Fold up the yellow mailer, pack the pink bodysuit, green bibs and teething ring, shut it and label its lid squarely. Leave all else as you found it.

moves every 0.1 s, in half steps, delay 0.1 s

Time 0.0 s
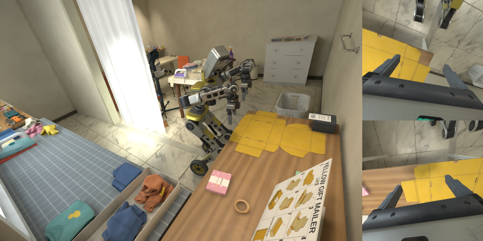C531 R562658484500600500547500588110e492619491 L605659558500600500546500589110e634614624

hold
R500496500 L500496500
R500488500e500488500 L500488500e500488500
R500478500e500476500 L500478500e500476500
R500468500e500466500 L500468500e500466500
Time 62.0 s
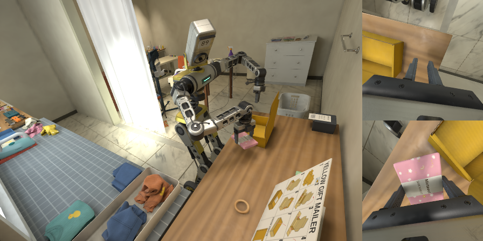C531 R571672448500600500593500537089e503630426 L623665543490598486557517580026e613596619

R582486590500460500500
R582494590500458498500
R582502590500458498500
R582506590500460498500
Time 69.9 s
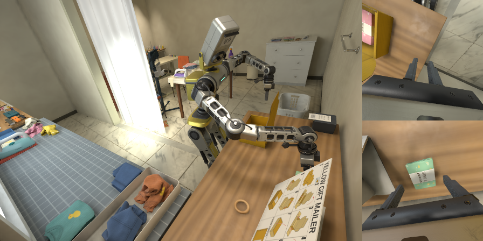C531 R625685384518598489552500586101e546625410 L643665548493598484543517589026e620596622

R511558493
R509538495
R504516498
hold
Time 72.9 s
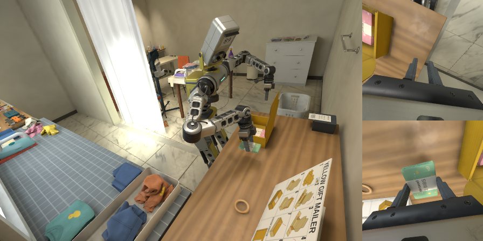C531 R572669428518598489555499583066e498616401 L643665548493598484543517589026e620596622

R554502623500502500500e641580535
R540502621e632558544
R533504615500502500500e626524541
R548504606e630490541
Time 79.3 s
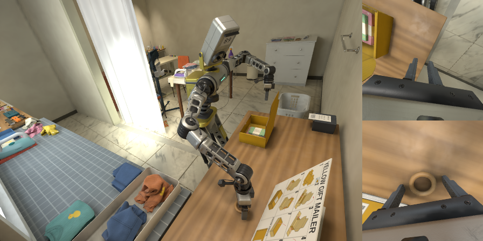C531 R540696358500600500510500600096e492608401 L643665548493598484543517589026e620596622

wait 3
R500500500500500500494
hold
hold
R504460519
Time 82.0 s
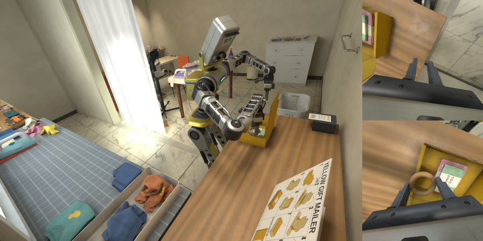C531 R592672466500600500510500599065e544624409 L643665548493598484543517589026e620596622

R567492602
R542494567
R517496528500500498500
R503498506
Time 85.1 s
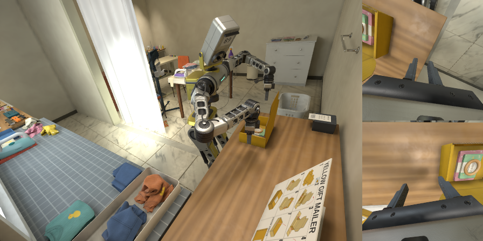C531 R574665436505599511542488590077e506613399 L643665548492598484543518589026e620595622

R495498473
R500500498
hold
B498500499
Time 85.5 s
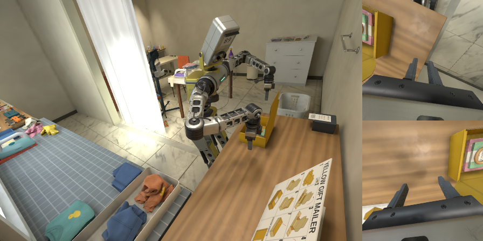C531 R572664426507599513547486587077e499609400 L643665548493598484543518589026e620595622

B490500493
B476500482
B461501471
B452502465
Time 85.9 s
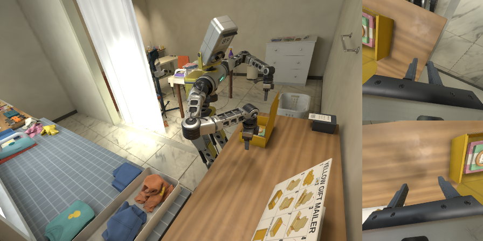C531 R567664427507599512549486586077e492609403 L640665547492598484545518588026e618595622

L498498500 B452502466
R500500500 B460501472
B475500482
R504502498 L502502500
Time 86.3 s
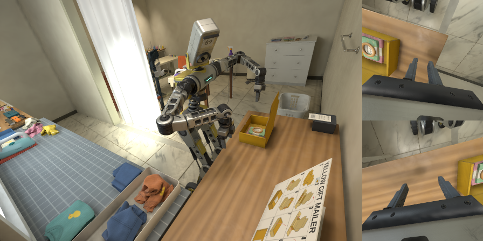C531 R539663435508599511557486581077e464609417 L624665547491598485553517583026e610595623

hold
hold
hold
hold
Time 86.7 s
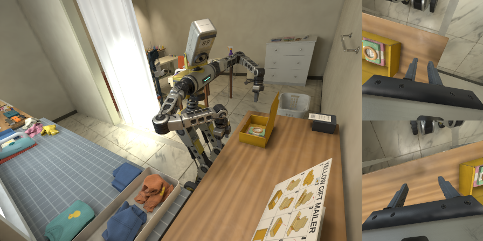C531 R537664435508599511558486580077e461609419 L623665547490598485554517582026e610595623

hold
R542488501500468484490 L445482520493520495500
R584474502500436466480 L399464541483542492500
R600468504499424458500 L420456545479550490500
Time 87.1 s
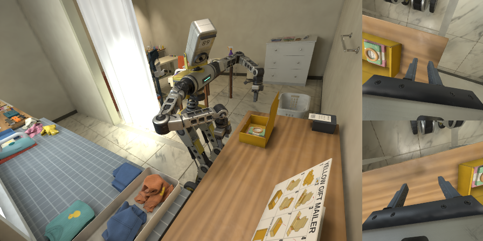C531 R540663435512599512551483585069e462610418 L618664548491598484559518579026e607596626

R600468502497424457490 L468456531479550490500
R602470502497422457500 L491452495479550491500
R602470502499422458490 L489446460479550491500
R600472502499422458500 L480442429479550490500
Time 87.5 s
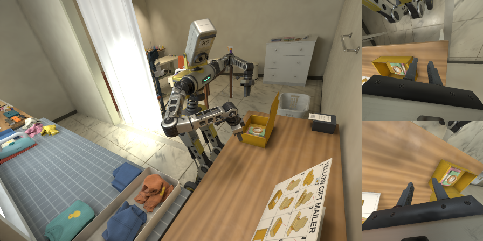C531 R562656436531592524490478597047e473615417 L607654553490595472584523548026e594600638

R601472500497424457489 L476438409479550490500
R601478494497424457500 L496438399481550492500
R594486489499428460500 L526438394479550491500e566452417
R561494491499452474500e571502512 L551438391479550490500e561454410
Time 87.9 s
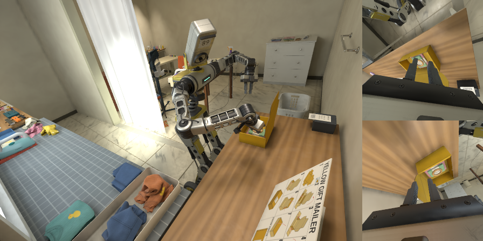C531 R584650436539581544434490575026e492620418 L604641536485591462597521510026e605594628

R525498495497480488500 L563436389479548490500e556464400
L564436385479548491500e549470395
L568440385477548489500
L575452392479548490500
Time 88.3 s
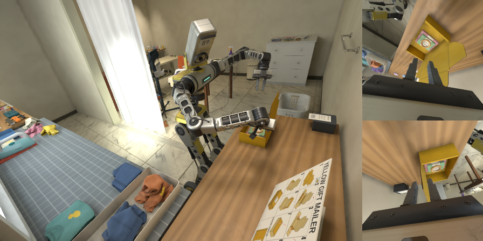C531 R592649435538576552419500558026e501620419 L617627511475586456595513472026e618585606

R500500500 L576468400481544490500
L554484432485530494500
L526496469492514497500
L511500495
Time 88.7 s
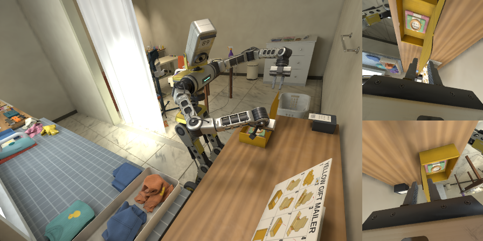C531 R592649434538577552419500559026e501620419 L631619491466582454582501443026e623585583

hold
hold
hold
hold
hold
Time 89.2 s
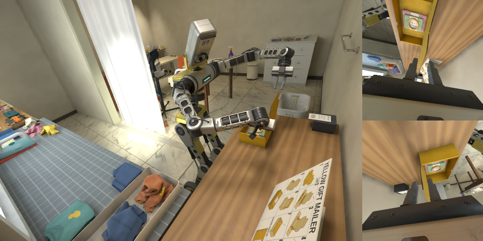C531 R592649435538577552419500559026e501620419 L632619490466582453581500442026e623585582

L500500500
R502500500
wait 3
R511518513 L490528485e501502494
R521540527 L479556469
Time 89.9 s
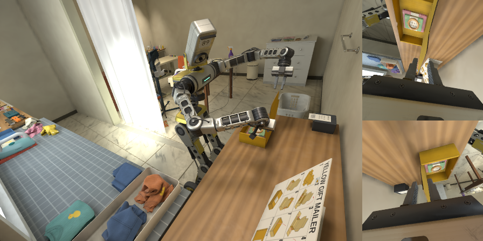C531 R592650435538577552419500559026e501620419 L632619490466582453581500442026e623585582

R526552533 L474568463
R525546531 L476562465
R516530522 L482538478
R507514509500500500474 L493516491498500498474
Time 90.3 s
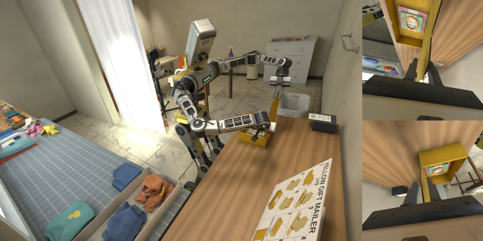C531 R597659442538576552419500558026e505624422 L626633483466582454581501442026e624589577

R502504502
L500502500500500500500
hold
L500502500498500498500
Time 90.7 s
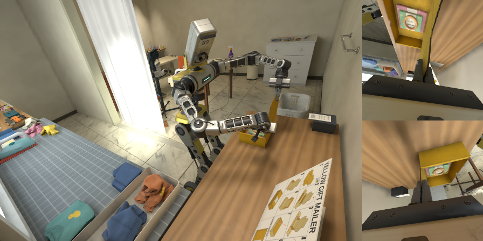C531 R598660442538577552419500558002e506625423 L626634482467582453581499442002e624590577

L498502502490500485500
L496502504479500469500e498494548
L493506507469500454500
L493506507462500445500e491496577
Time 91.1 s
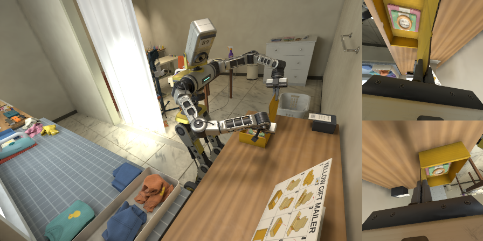C531 R598660442538577552419501558002e506625423 L625634482480580444580481443002e624590582

L493508507464500447500e489492563
L495508505469500454500e489492545
L498508504471500458500
L498508502472500461500
